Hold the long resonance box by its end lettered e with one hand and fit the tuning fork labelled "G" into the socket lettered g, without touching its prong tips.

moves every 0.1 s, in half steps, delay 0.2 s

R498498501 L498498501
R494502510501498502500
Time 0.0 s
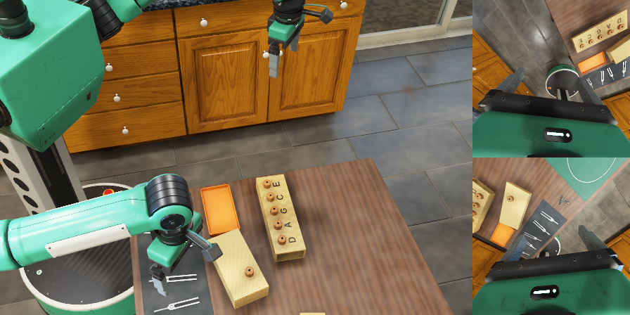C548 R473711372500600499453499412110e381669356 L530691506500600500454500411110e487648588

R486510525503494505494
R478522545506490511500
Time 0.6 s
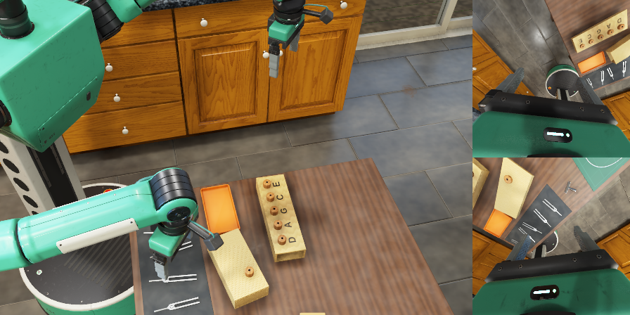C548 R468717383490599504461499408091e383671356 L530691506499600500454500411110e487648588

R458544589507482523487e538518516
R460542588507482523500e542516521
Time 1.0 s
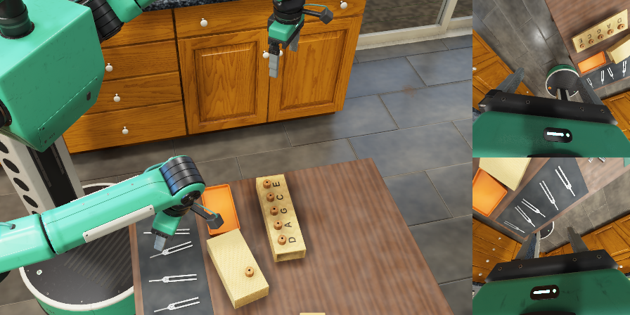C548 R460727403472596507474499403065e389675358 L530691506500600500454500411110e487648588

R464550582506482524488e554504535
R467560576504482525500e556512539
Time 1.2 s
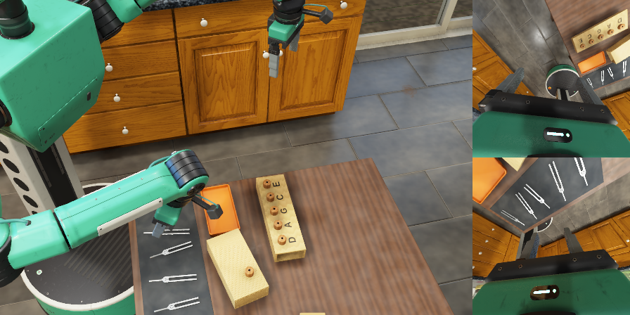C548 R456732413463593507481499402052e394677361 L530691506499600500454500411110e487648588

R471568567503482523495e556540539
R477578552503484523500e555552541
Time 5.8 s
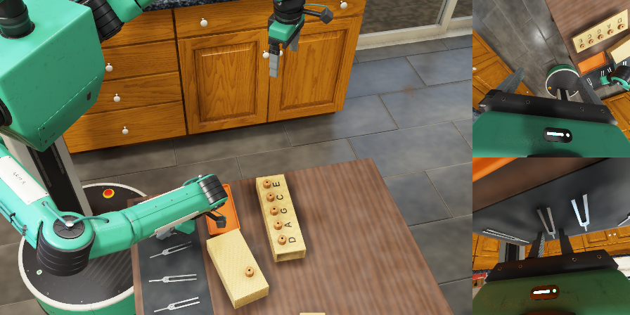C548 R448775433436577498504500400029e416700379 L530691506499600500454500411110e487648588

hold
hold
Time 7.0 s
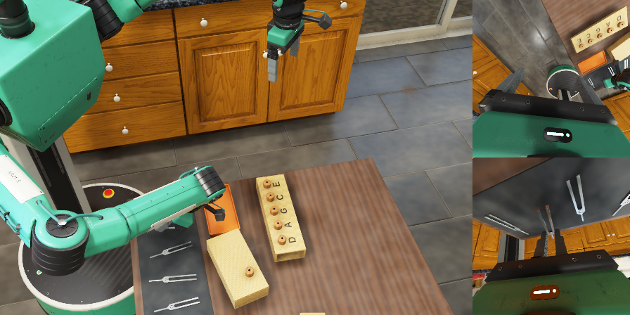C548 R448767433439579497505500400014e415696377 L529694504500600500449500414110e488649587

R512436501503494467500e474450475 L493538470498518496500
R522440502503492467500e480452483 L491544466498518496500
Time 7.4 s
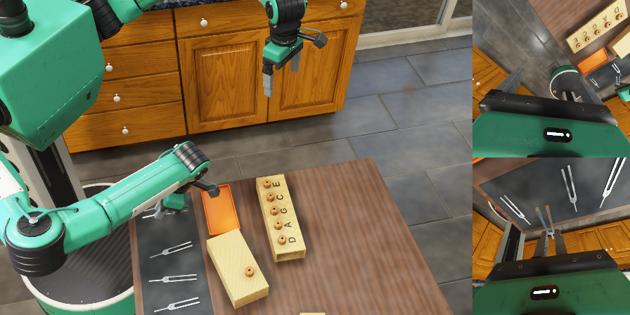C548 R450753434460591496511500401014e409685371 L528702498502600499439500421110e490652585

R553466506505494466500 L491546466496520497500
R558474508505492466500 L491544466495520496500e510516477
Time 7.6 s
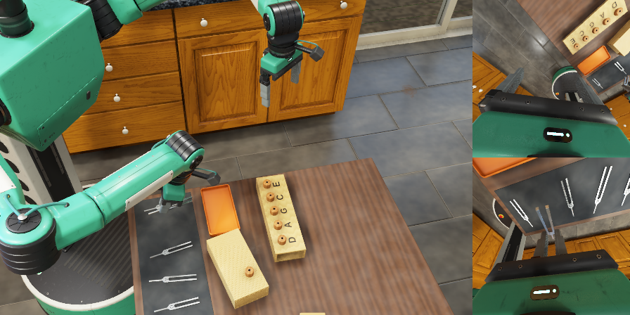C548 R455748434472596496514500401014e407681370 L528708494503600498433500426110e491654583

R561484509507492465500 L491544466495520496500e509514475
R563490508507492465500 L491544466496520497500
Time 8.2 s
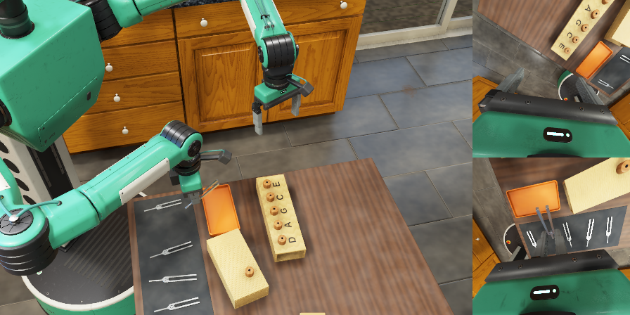C548 R476742437511599502522500403014e405679369 L526724482505600493417500444110e495660576

R565492507509492466500 L493548470496520497500
R565492507509494466500 L492550472496520497500e509524475
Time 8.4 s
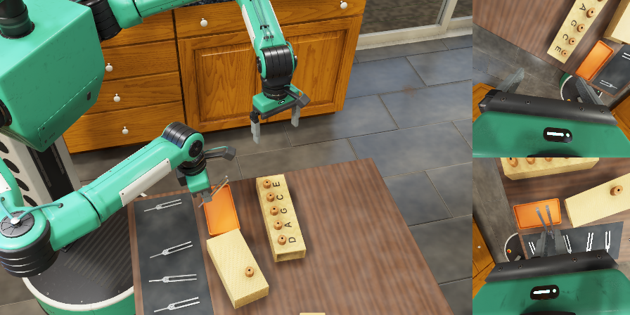C548 R482741438520598504524499403014e405681368 L526728480505599491415500448110e496663574

R567494508509494466500 L493550474495520498500e509524478
R567494508511492465500 L495550478495520498500e508528480
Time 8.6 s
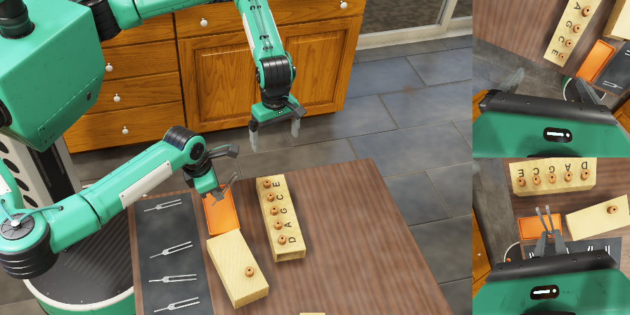C548 R491740439535593510528499404014e405682368 L525735475505599489410500457110e497666571

R567494508511492465500 L495552482496520497500
R567496508512494467500 L495550487496518497500
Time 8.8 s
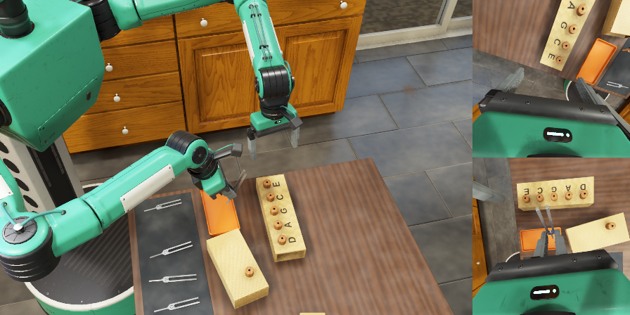C548 R499740440546588514531499405014e405684368 L524741473505599487407500464110e498668569

R565498509512494467500 L495546491497516499500
R565504509512494467500 L495542494497514499500
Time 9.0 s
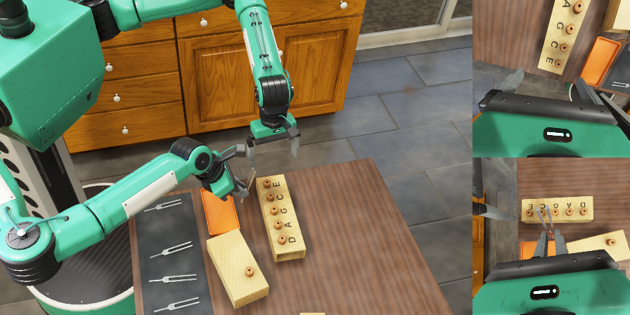C548 R507739441556580519533499406014e405688368 L524747471505599486404500471110e499671567

R558518508509494475500 L496534497497512499500
R548532506506496486500 L497526499497508499500
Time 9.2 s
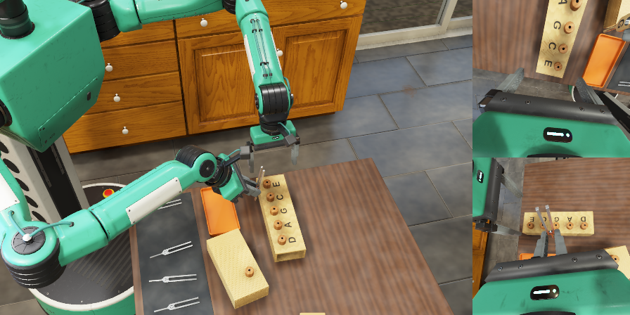C548 R514739442565572524536499407014e406692369 L524753470504599485403500477110e499675567

R530536505 L498518501
R508530503 L498514501
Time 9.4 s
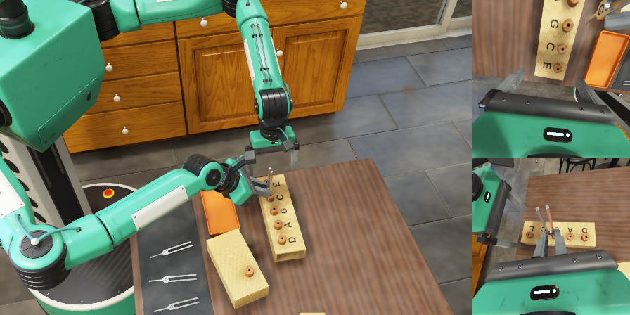C548 R521742443570566528538499408014e407697370 L524757470503599483402500481110e500677566

R498518501 L497506499500500500500
hold
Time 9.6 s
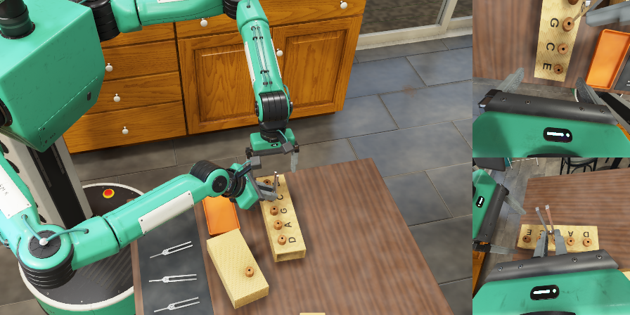C548 R524745443571565529538499408014e409700372 L524758470503598483402500482110e500679567

hold
hold
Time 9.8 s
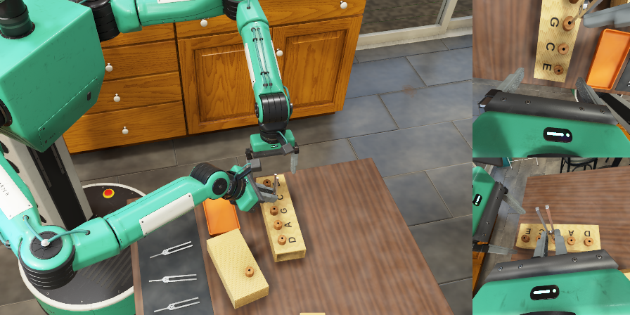C548 R524747443571564529538499408014e409702372 L524759470503598483402500482110e500679566

hold
R496498500
L496494502
R497498499499500498500
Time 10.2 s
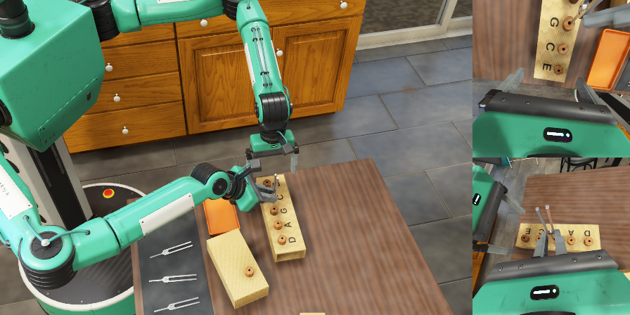C548 R524747443571565529538499408014e409702373 L524759470503598483402500482110e500679566

hold
L497498499
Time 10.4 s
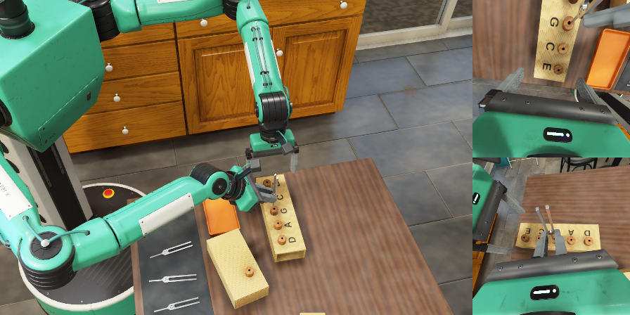C548 R523747443571564529538499408014e409702372 L524759470503598483402500482110e500679566

hold
L497502499
L498514501e502506490
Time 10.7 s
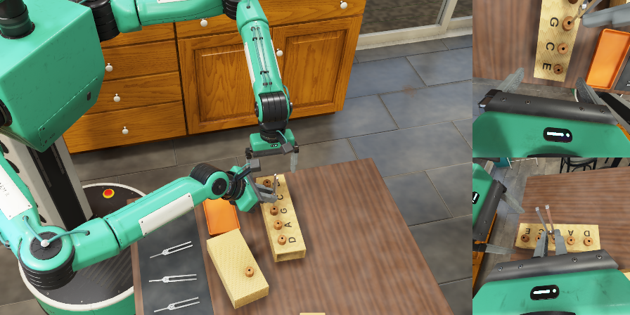C548 R524747443571564528538499408014e409702372 L524759470503598483402500482110e500679567

R500500500 L499530503500500500496e502510490
L499544503
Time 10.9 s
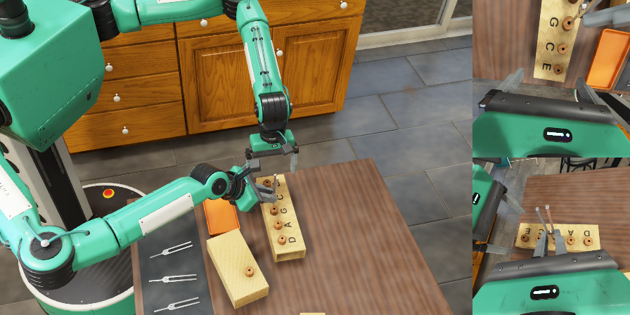C548 R524747443571564528538499408014e409702372 L524760470503598483402500482110e500679566

R499502498 L499550503500500500494
L498544501
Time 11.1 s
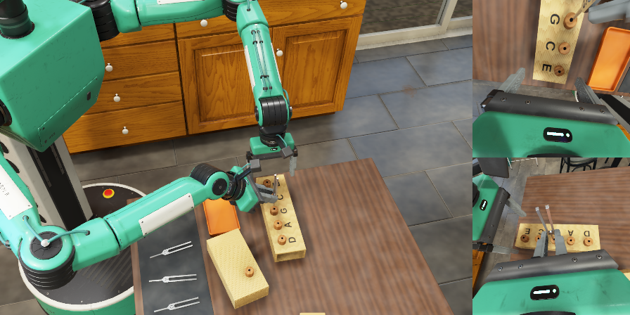C548 R524748443571564529538499408014e409702373 L524764470503598483402500482106e500680566

L498530501
R497498499 L498514501
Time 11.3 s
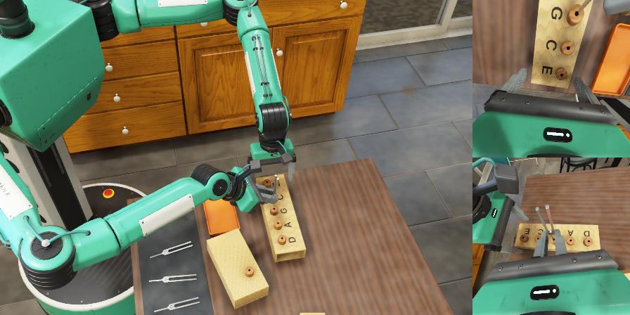C548 R524748443571564528538499408014e409702373 L524770470503599483402500482100e500683565

L498502501
R498498501
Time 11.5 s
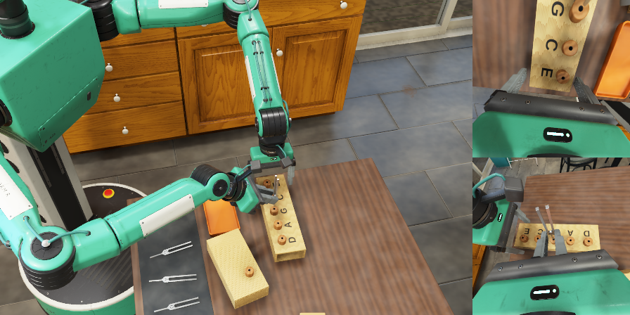C548 R524748443571564528538499408014e409702373 L524773470503599483402500482100e500685564

L498498501500500500460
L498498501500500500460
L497498499500500500460
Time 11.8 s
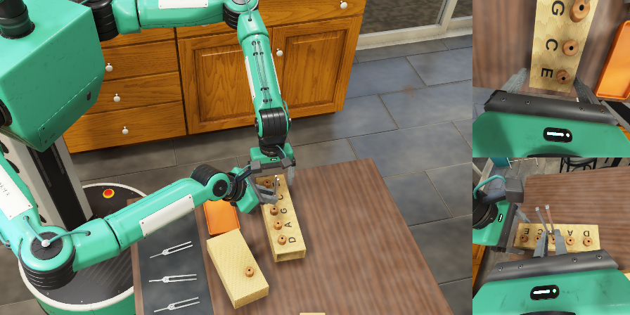C548 R524748443571564528538499408014e409702373 L524773470503599483402500482100e500686564

L497498499499500498460
L497498499499500498490
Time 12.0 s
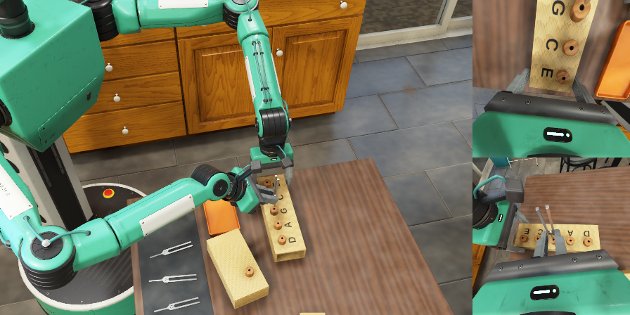C548 R524748443571564528538499408014e409702373 L524773470503599483402500482080e500686564

L497498499500500500490
L498498501500500500490
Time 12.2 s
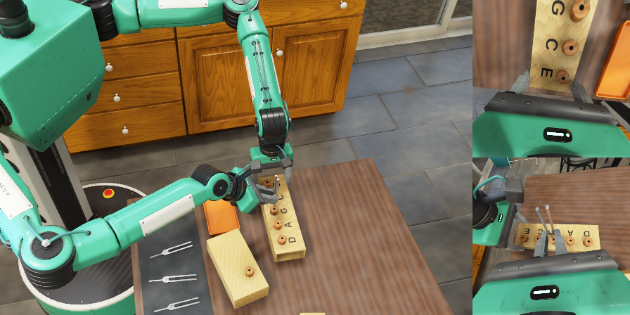C548 R524748443571564528538499408014e409702373 L524773470503598483402500482079e500686565

hold
L498498501
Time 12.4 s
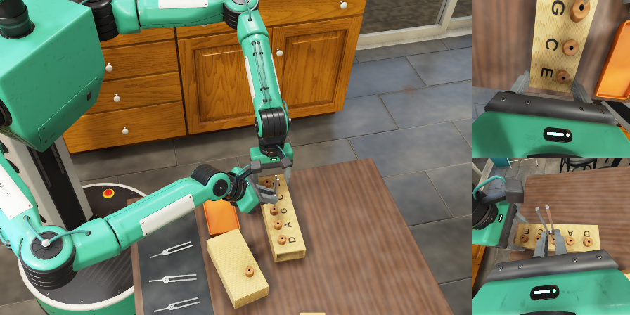C548 R524748443571564528538499408014e409702373 L524773470503599483402500482079e500686564

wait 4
R497500499
R496504500
R496508500
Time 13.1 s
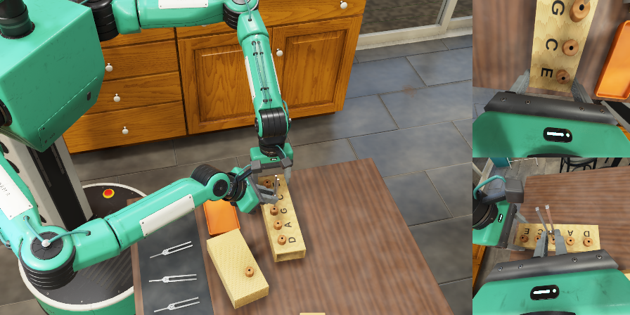C548 R524748443571564528538499408014e409702373 L524773470503599483402500482079e500686564

R498510501
R498508501
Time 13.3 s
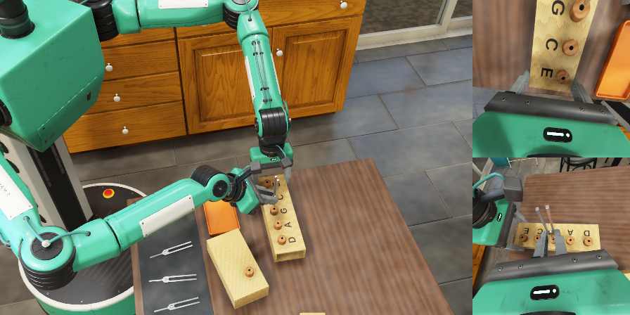C548 R524749443571564528538499408014e409702373 L524773470503599483402500482079e500686564

R498504501
R498504501
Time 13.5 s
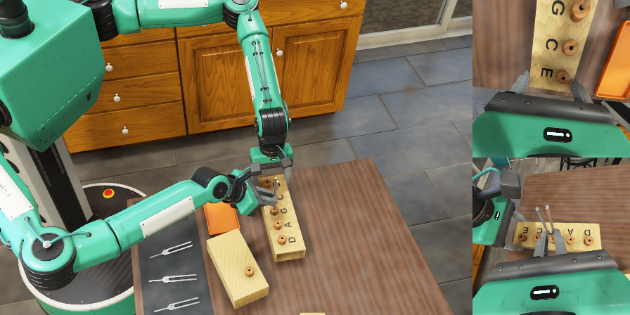C548 R524751443571564528538499408014e409703373 L524773470503599483402500482079e500686564

R498506501
R497508499
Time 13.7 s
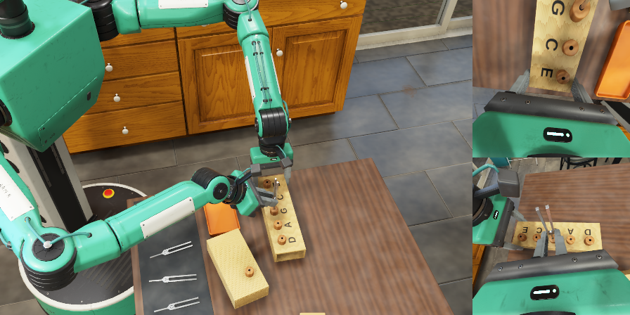C548 R524751443571564528538499408014e409704373 L524773470503599483402500482079e500686564

R497508499
R497510499
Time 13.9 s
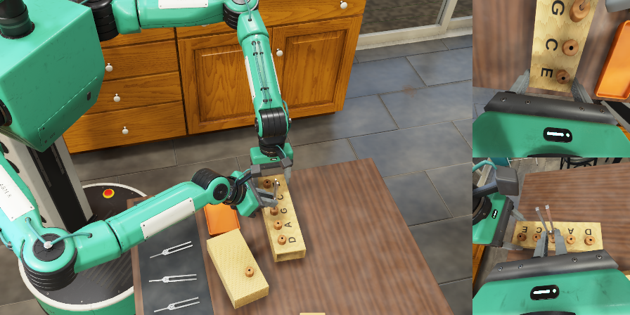C548 R524752443571564529538499408014e409704373 L524773470503599483402500482079e500686564

R497512499
R497510499
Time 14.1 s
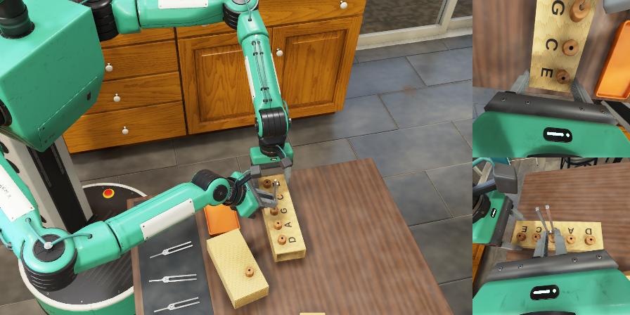C548 R524753443571564529538499408014e409705373 L524773470503599483402500482079e500686564

R497512499
R497514499
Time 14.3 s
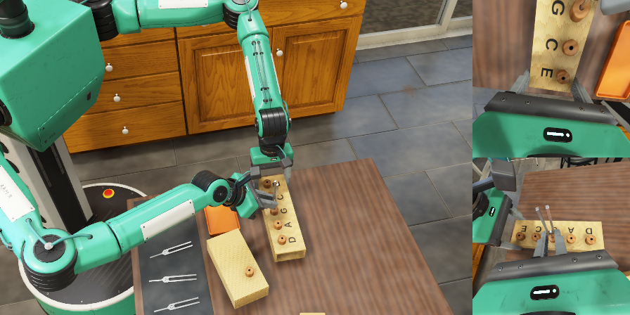C548 R524754443572564529538499408014e409705373 L524773470503599483402500482079e500686564

R497516499
R497514499
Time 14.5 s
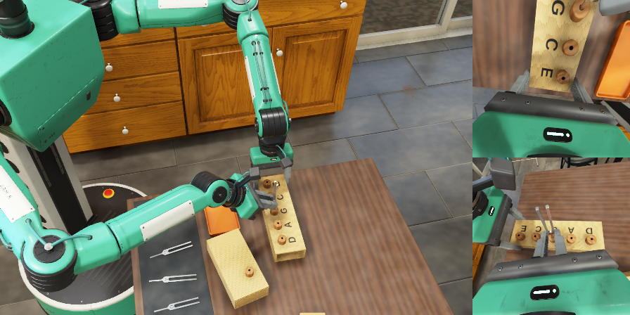C548 R524754443572563529538499408014e409706373 L524773470503599483402500482079e500686564

R497512499
R497498499 L498498501500500500500
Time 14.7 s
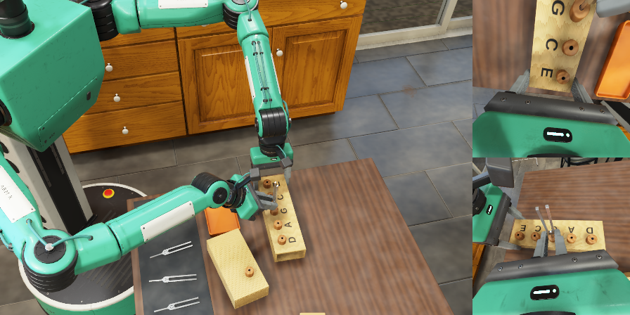C548 R524755443572563529538499408014e409706373 L524773470503599483402500482079e500686564

hold
hold
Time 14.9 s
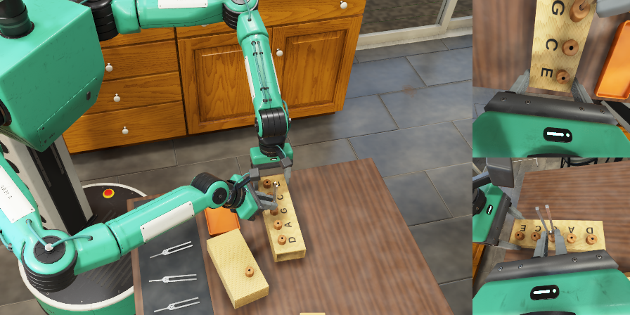C548 R524755443572563529538499408014e409707373 L524773470503599483402500482079e500686564

hold
hold
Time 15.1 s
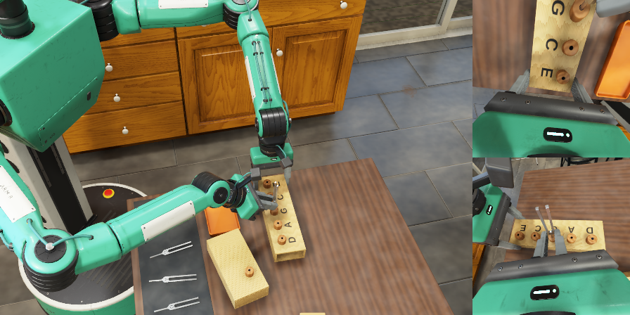C548 R524755443571564529538499408014e409706373 L524773470503599483402500482079e500686565

hold
R497496499
R497494499
hold
L498498501
hold
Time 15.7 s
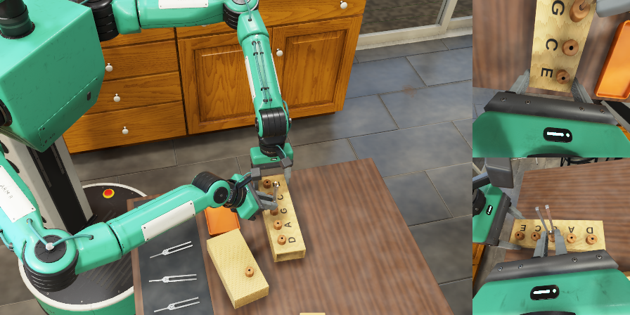C548 R524755443571564529538499408014e409706373 L524773470503598483402500482079e500686565

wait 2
R497498499500500500515
hold
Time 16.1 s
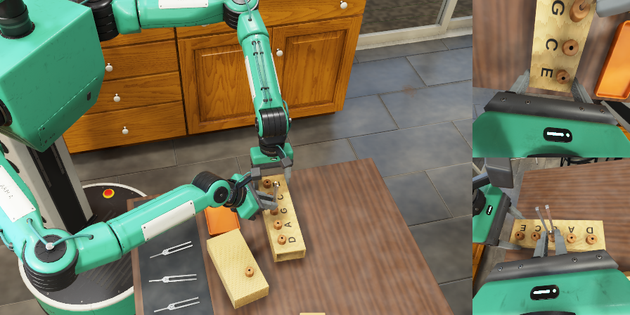C548 R524755443571564529538499408014e409706373 L524773470503598483402500482079e500686565

R496500500
hold
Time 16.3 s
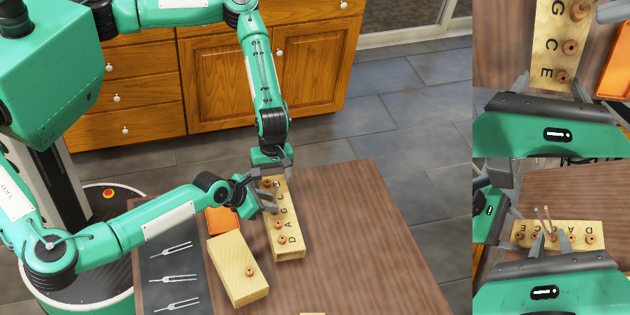C548 R524754443571564529538499408029e409705373 L524773470503599483402500482079e500686565

R496498500500500500515 L497498499500500500524
R489488497
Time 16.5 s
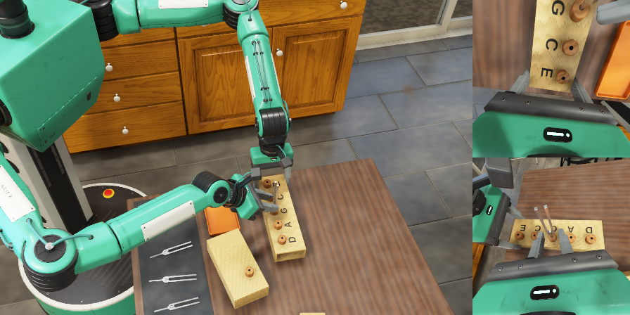C548 R524755442571564529538499408029e409705373 L524773470503599483402500482079e500686565

R478476493 L497496499500500500529
R468464490 L497484499
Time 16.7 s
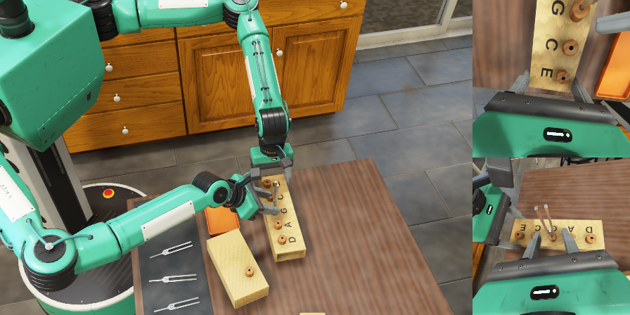C548 R524754442571564529538499408044e409705373 L524773470503599483402500482092e500686565

R457452486500500500504 L497470499
R450442481 L496452502
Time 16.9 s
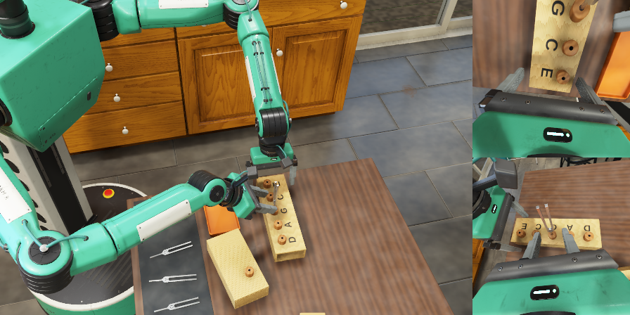C548 R522752442571564529538499408044e407704371 L524773470503599483402499482110e500686565

R445438481 L493438504
R450442481 L484430508e497464511
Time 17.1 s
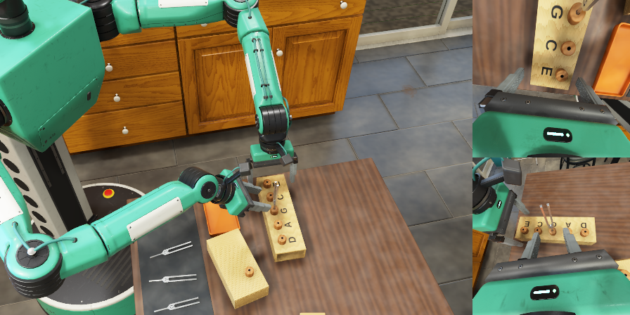C548 R516746439571564528538499407048e404702368 L524769470503599483402500482110e500685565

R458452484 L479426511
R469464489 L476432515
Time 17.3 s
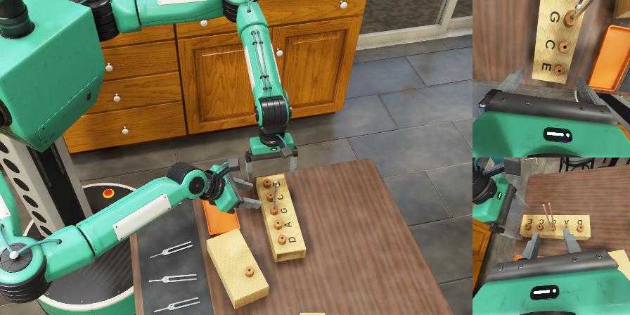C548 R510739437571564528538499407048e399698364 L523761471503598483402500482110e500682567

R478476496 L476444515
R488488499 L482460509
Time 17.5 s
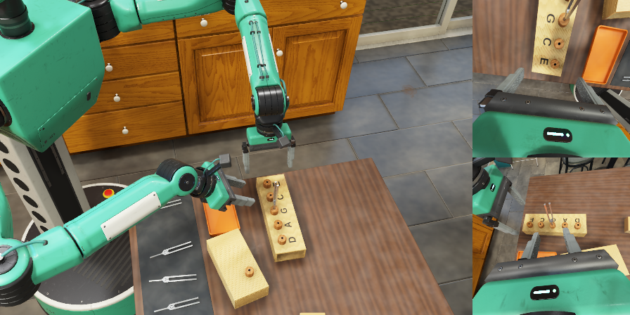C548 R506734435571564528538499407048e395695361 L521753472503598483402500482110e499677569

R496496500 L488472506
hold
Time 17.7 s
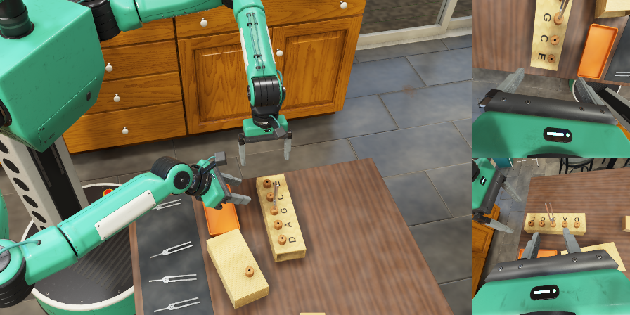C548 R504732435571564528538499408048e393694360 L518748473503598483402500482110e499674572

L496496502
hold
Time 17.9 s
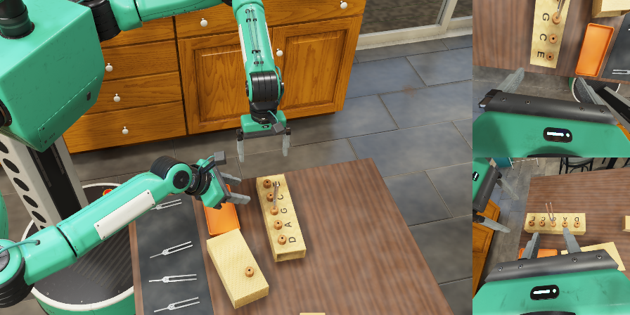C548 R504732435571564529538499408048e393693360 L517746474503598483402500482110e498673573

hold
hold
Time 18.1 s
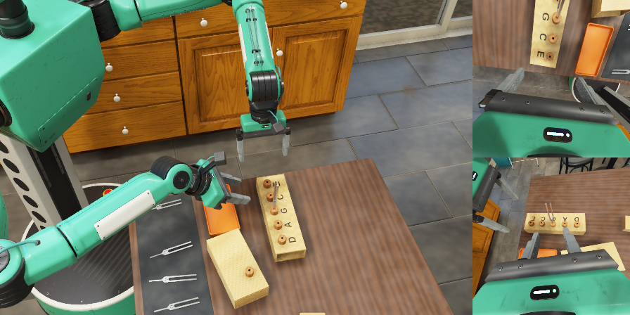C548 R504732435571565529538499408048e393693360 L517746474503599483402500482110e498673573

hold
hold
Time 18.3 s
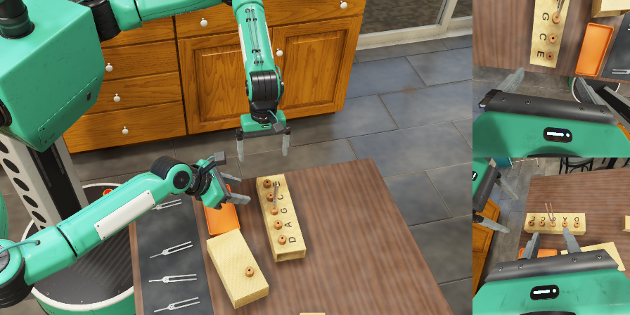C548 R504732435571565529538499408048e393693360 L517746474503599483402499482110e498673573

hold
hold
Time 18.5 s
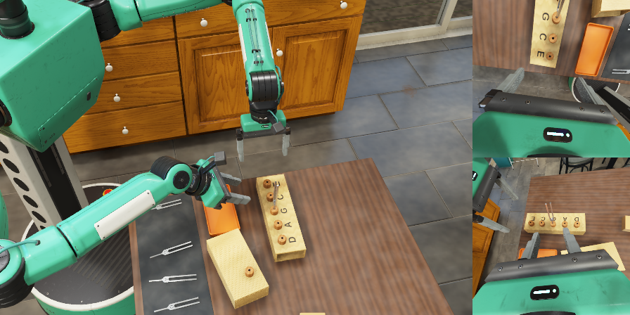C548 R504732435571565529538499408048e393693360 L517746474503599483402499482110e498673573

hold
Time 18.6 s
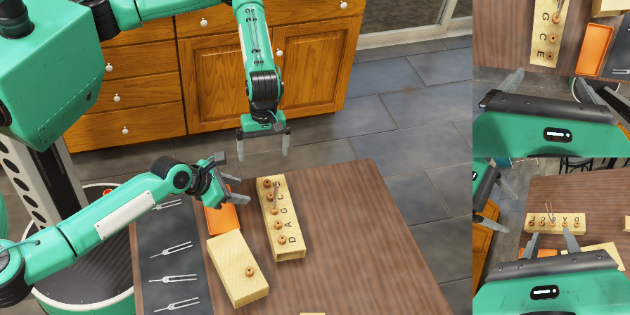C548 R504732435571565529538499408048e393693360 L517746474503599483402499482110e498673573

hold
hold
hold
hold
hold
hold
R498498501
done
